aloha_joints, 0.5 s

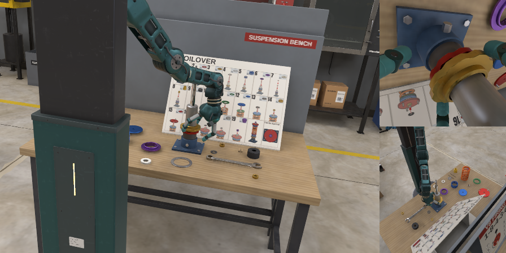R joints 36 35 40 -10 -72 -105, 475 -227 91, 16 48 -86, 27 82 50, 98, tips 0 -51 153, 55 31 153, -51 29 153. Torso joints 773. Base. Camera -966 -430 692, 92 15 -37, 19 -98 9
[0.636, 0.615, 0.690, -0.171, -1.252, -1.836, 0.67, 0.000, -0.051, 0.153, 0.055, 0.031, 0.153, -0.051, 0.029, 0.153, 0.773, 0.000, 0.000, 0.000]

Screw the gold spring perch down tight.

[0.638, 0.585, 0.745, -0.173, -1.286, -1.791, 0.51, 0.000, -0.040, 0.152, 0.041, 0.023, 0.153, -0.037, 0.021, 0.152, 0.773, 0.000, 0.000, 0.000]
